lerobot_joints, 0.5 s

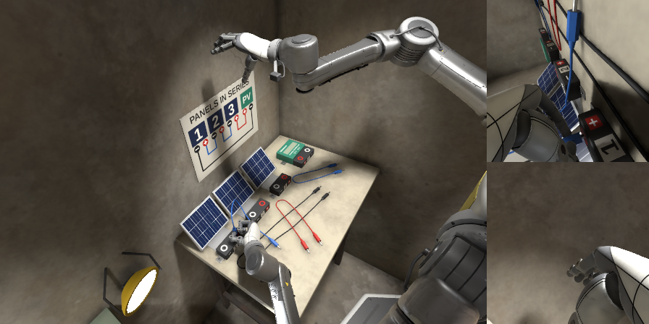R joints 113 29 -88 82 27 -54 89, 787 163 594, 73 17 -66, 61 28 74, 104, tips 9 -10 133, 25 112 135, 7 113 135, -11 113 131. L joints 5 49 -30 106 -3 -16 -26, 648 343 57, 88 28 -38, -30 95 0, 0, tips 18 -40 122, 19 -62 123, 7 -48 68, -11 -47 60. Torso joints 740. Base. Camera 124 628 915, 61 -43 -66, -64 -76 -10
{"right_j1.pos": 112.6, "right_j2.pos": 29.1, "right_j3.pos": -87.6, "right_j4.pos": 81.6, "right_j5.pos": 27.3, "right_j6.pos": -54.0, "right_j7.pos": 89.0, "right_grip.pos": 100, "right_thumb_x.pos": 8.8, "right_thumb_y.pos": -10.0, "right_thumb_z.pos": 133.1, "right_index_x.pos": 24.9, "right_index_y.pos": 112.3, "right_index_z.pos": 134.9, "right_middle_x.pos": 6.5, "right_middle_y.pos": 112.7, "right_middle_z.pos": 135.3, "right_ring_x.pos": -11.4, "right_ring_y.pos": 113.1, "right_ring_z.pos": 131.3, "left_j1.pos": 4.6, "left_j2.pos": 49.0, "left_j3.pos": -30.5, "left_j4.pos": 106.2, "left_j5.pos": -3.4, "left_j6.pos": -15.9, "left_j7.pos": -26.1, "left_grip.pos": 0, "left_thumb_x.pos": 17.9, "left_thumb_y.pos": -39.9, "left_thumb_z.pos": 122.1, "left_index_x.pos": 18.9, "left_index_y.pos": -62.1, "left_index_z.pos": 123.3, "left_middle_x.pos": 6.9, "left_middle_y.pos": -48.3, "left_middle_z.pos": 68.0, "left_ring_x.pos": -10.9, "left_ring_y.pos": -47.1, "left_ring_z.pos": 60.4, "t1.pos": 740.0, "forward.pos": 0.0, "left.pos": 0.0, "turn_left.pos": 0.0}

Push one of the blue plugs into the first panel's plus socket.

{"right_j1.pos": 112.5, "right_j2.pos": 28.7, "right_j3.pos": -87.7, "right_j4.pos": 80.8, "right_j5.pos": 27.5, "right_j6.pos": -53.5, "right_j7.pos": 88.8, "right_grip.pos": 100, "right_thumb_x.pos": 8.8, "right_thumb_y.pos": -9.9, "right_thumb_z.pos": 133.1, "right_index_x.pos": 24.9, "right_index_y.pos": 112.2, "right_index_z.pos": 134.9, "right_middle_x.pos": 6.5, "right_middle_y.pos": 112.7, "right_middle_z.pos": 135.4, "right_ring_x.pos": -11.4, "right_ring_y.pos": 113.0, "right_ring_z.pos": 131.4, "left_j1.pos": 4.3, "left_j2.pos": 47.2, "left_j3.pos": -30.7, "left_j4.pos": 103.3, "left_j5.pos": -3.9, "left_j6.pos": -14.0, "left_j7.pos": -26.9, "left_grip.pos": 0, "left_thumb_x.pos": 22.8, "left_thumb_y.pos": -75.0, "left_thumb_z.pos": 100.8, "left_index_x.pos": 26.9, "left_index_y.pos": -29.0, "left_index_z.pos": 97.3, "left_middle_x.pos": 6.8, "left_middle_y.pos": -48.3, "left_middle_z.pos": 68.1, "left_ring_x.pos": -10.9, "left_ring_y.pos": -47.1, "left_ring_z.pos": 60.5, "t1.pos": 739.4, "forward.pos": 0.0, "left.pos": 0.0, "turn_left.pos": 0.0}
